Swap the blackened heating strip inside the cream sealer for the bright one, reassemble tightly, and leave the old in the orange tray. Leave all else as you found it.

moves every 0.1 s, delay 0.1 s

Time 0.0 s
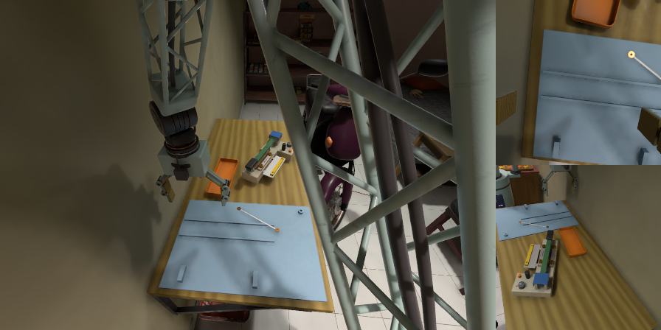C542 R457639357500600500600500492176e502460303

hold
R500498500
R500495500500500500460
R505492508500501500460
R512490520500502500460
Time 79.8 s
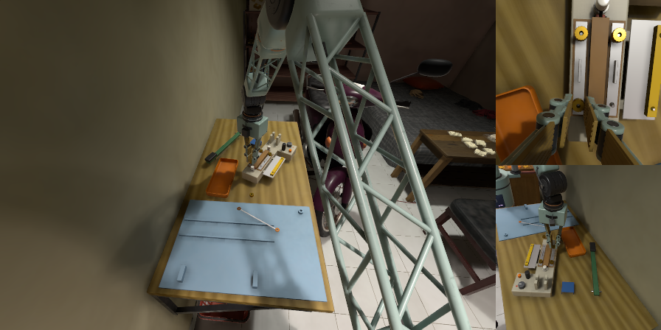C542 R505664444500600500586500449019e525498361

R500500500500459500500
R500500500500459500500
R500500500500459500500
R500500500500459500500
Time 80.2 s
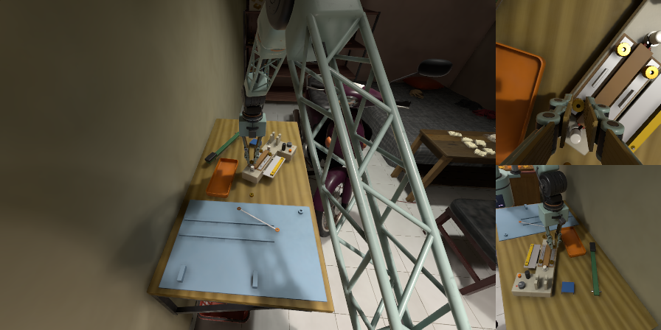C542 R505664444500600500600500509019e525498361

R500500500500459500500
R500500500500458500500
R500500500500459500500
R500500500500459500500
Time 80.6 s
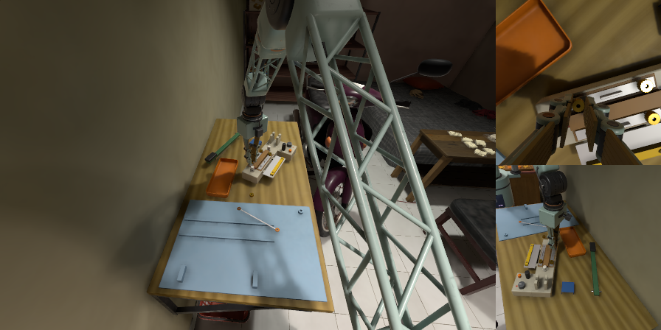C542 R505664444500600500576500565019e525498361

R500500500500459500500
R500500500500458500500
R500500500500459500500
R501500500500459500500
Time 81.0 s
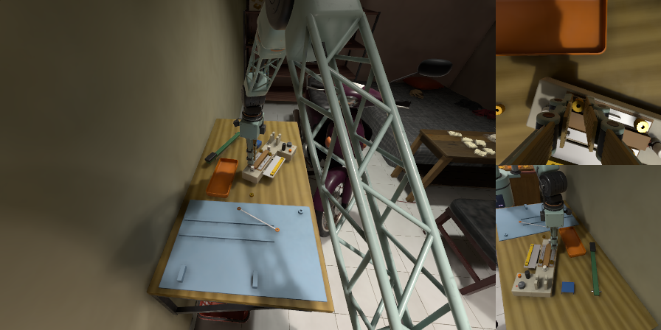C542 R505664444500600500524500597019e525498361

R501500500500459500500
R500500500500458500500
R500500500500458500500
R500500500500459500500
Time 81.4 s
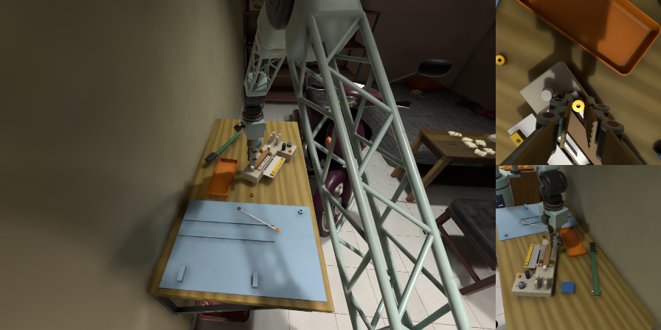C542 R505664444500600500463500593019e525498361

R500500500500459500500
R500500500500458500500
R500500500500459500500
R501500500500459500510
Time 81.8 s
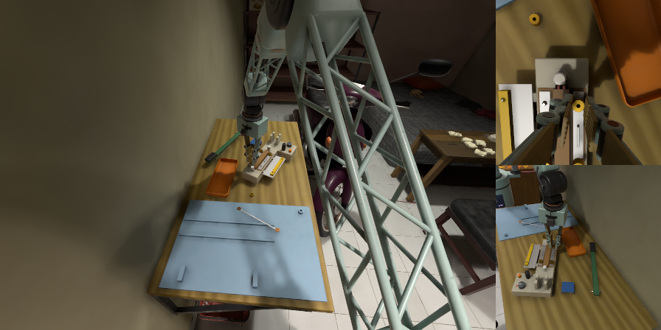C542 R505664444500600500416500554019e525498361

R500500500500469500507
R500500500500486500500
hold
hold
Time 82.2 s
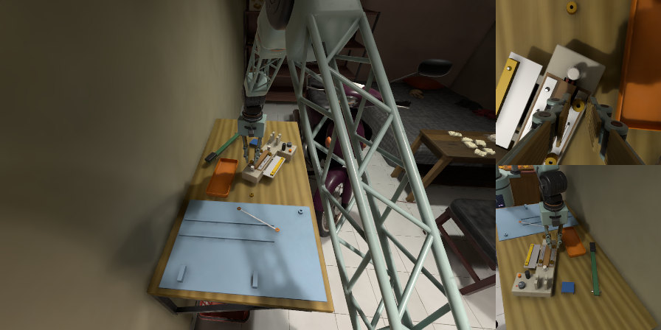C542 R505664444500600500402500521027e525498361

hold
R500500500500518500500
R500500500500535500500
R500500500500541500500
R500500500500541500500
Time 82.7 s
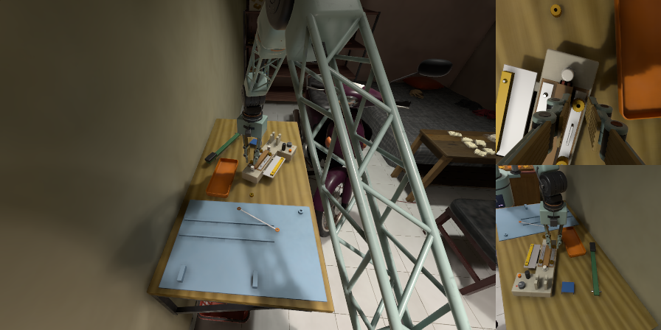C542 R505664444500600500411500545027e525498361

R500500500500541500500
R500500500500542500500
R500500500500542500500
R500500500500541500500
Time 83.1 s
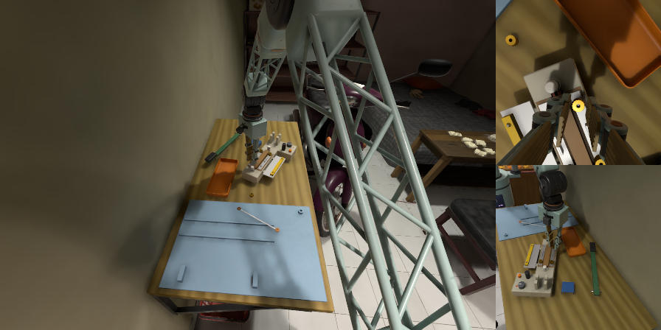C542 R505664444500600500454500589027e525498361

R500500500500541500500
R500500500500541500500
R500500500500541500500
R500500500500541500500
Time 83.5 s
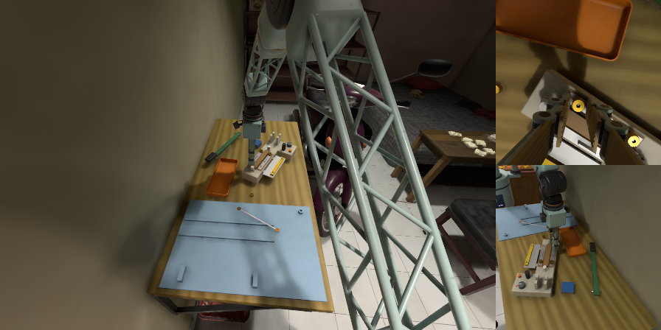C542 R505664444500600500514500599027e525498361

R500500500500542500500
R500500500500542500500
R500500500500541500500
R500500500500541500500
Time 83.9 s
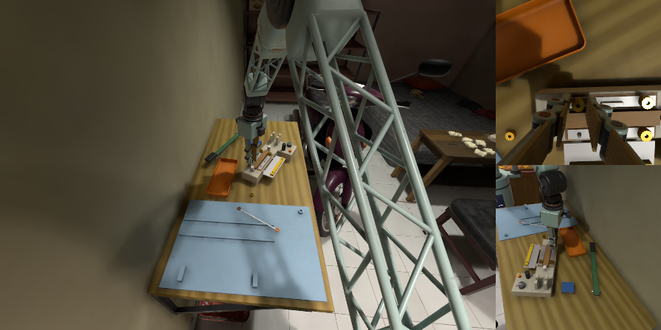C542 R505664444500600500569500572027e525497361

R500500500500541500500
R500500500500541500500
R500500500500541500500
R500500500500541500500
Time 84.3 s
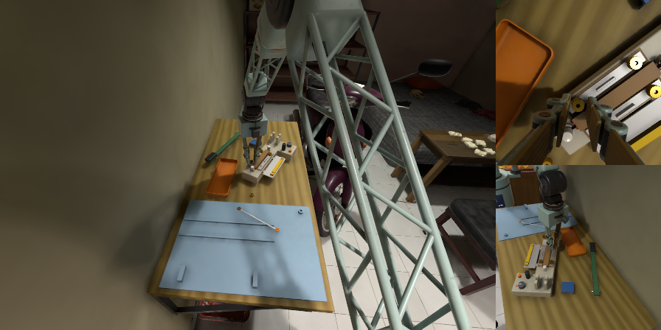C542 R505664444500600500598500519027e525497361

R500500500500541500500
R500500500500542500500
R500500500500542501500
R500501500500541501500
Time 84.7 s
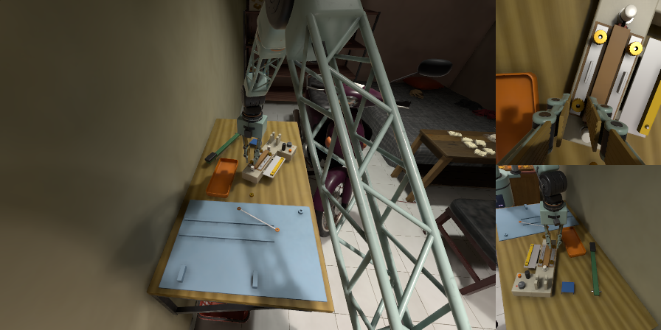C542 R505664444500600500591500458027e525497361

R500500500500541500500
R500500500500541500500
R500500500500541500500
R500500500500541500500
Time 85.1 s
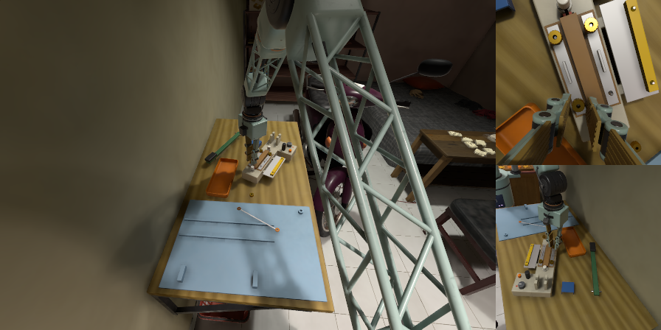C542 R505664444500600500550500413027e525497361

R500500500500541500500
R500500500500541500500
R500500500500541500500
R500500500500542500500
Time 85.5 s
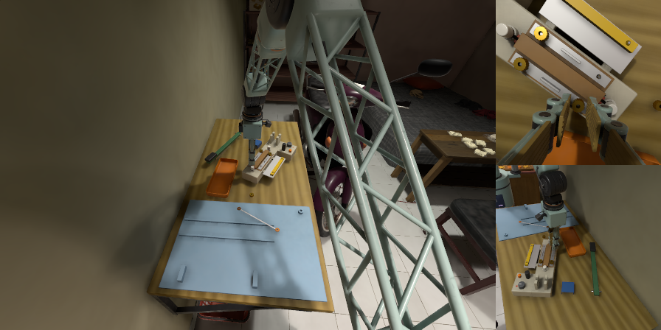C542 R505664444500600500491500400027e525498361

R500500500500542500500
R500500500500541500500
R500501500500536500484
R500500500500521500500
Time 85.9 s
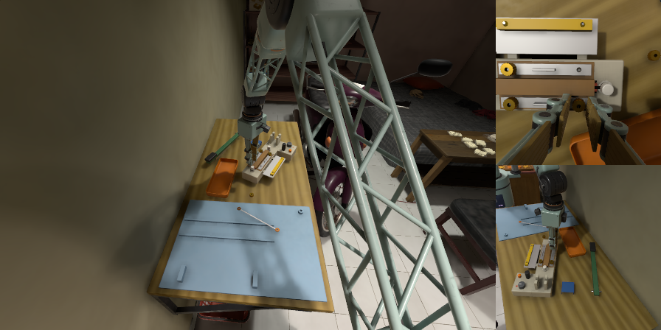C542 R505664444500600500434500425027e525498361

hold
hold
hold
hold
